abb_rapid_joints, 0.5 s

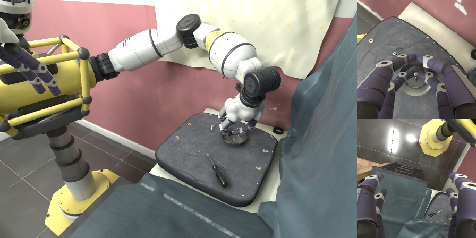R joints 119 20 -67 98 123 -115 -34, 479 -83 398, 0 0 -100, -58 81 0, 202, tips 29 -117 235, 29 116 235, -29 116 235, -29 -116 235. L joints 124 40 -134 71 -67 105 73, 710 637 106, -37 25 -89, 56 83 0, 0, tips 29 12 234, 29 -11 234, -29 -15 234, -29 13 234. Torso joints 403. Camera 1106 -32 672, -62 53 -58, 65 76 0
T_ROB_R: MoveAbsJ [118.6,20.3,-66.9,98.5,123.2,-115.2,-34.4], vmax, fine, tool0;
T_ROB_R: g_MoveTo 201.7;
T_ROB_R: Set_thumb [29.5,-116.6,234.6];
T_ROB_R: Set_index [29.5,116.4,234.7];
T_ROB_R: Set_middle [-29.5,116.4,234.7];
T_ROB_R: Set_ring [-29.5,-116.4,234.7];
T_ROB_L: MoveAbsJ [124.0,40.4,-134.1,70.9,-67.1,105.0,73.5], vmax, fine, tool0;
T_ROB_L: g_MoveTo 0.0;
T_ROB_L: Set_thumb [29.5,11.7,234.0];
T_ROB_L: Set_index [29.5,-11.3,234.0];
T_ROB_L: Set_middle [-29.5,-15.3,233.9];
T_ROB_L: Set_ring [-29.5,13.0,233.9];
Set_torso [403.0];

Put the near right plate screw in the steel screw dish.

T_ROB_R: Set_index [29.5,116.3,234.7];
T_ROB_R: Set_middle [-29.5,116.3,234.7];
T_ROB_R: Set_ring [-29.5,-116.3,234.7];
T_ROB_L: MoveAbsJ [124.0,40.6,-134.1,71.2,-67.2,104.7,73.6], vmax, fine, tool0;
T_ROB_L: Set_thumb [29.5,14.7,234.0];
T_ROB_L: Set_index [29.5,-14.3,234.0];
T_ROB_L: Set_middle [-29.5,-16.3,233.9];
T_ROB_L: Set_ring [-29.5,15.0,233.9];
